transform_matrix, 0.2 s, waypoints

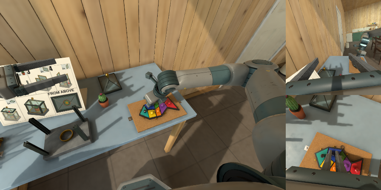R 528 -157 47, 33 13 -93, 38 -92 0, 14. L 587 215 312, 46 -88 -14, -89 -46 -1, 128. Camera 131 -18 599, 64 -16 -75, -24 -97 0
right matrix: 0.863 0.381 0.332 0.528 0.356 -0.925 0.134 -0.157 0.358 0.002 -0.934 0.047; gripper: 0.014
left matrix: 0.052 -0.888 0.456 0.587 -0.127 -0.459 -0.879 0.215 0.991 -0.012 -0.137 0.312; gripper: 0.128

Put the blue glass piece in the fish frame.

right matrix: 0.863 0.381 0.332 0.528 0.356 -0.925 0.134 -0.157 0.358 0.003 -0.934 0.042; gripper: 0.000
left matrix: 0.051 -0.888 0.456 0.587 -0.127 -0.459 -0.879 0.215 0.991 -0.013 -0.137 0.312
